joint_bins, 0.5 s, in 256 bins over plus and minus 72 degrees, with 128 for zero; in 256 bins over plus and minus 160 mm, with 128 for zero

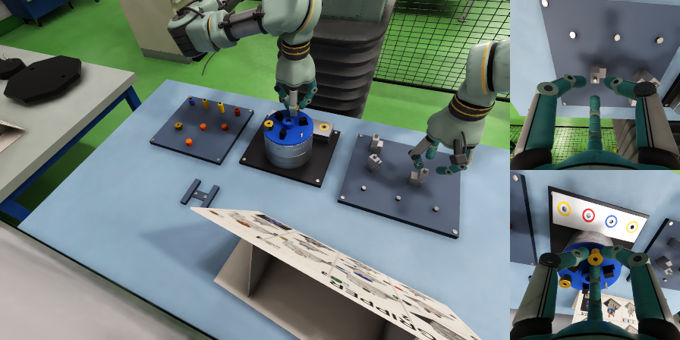R joints 81 14 -74 111 -143 134 152, 407 -3 123, -1 0 -100, 28 96 0, 22, tips 0 -19 146, 17 9 146, -16 9 146. L joints 89 61 -91 110 -125 107 -42, 451 334 83, 0 0 -100, 54 -84 0, 31, tips 0 24 146, 21 -12 146, -20 -12 146. Torso joints 371. Base. Camera 937 171 590, -52 -32 -79, -41 91 -10

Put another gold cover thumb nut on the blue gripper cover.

133 129 123 128 136 120 100 51 128 125 128 130 129 128 125 129 128 128 128 128 128 128 128 128 57 128 128 128 128 128 128 128 128 128 128 128 128 128
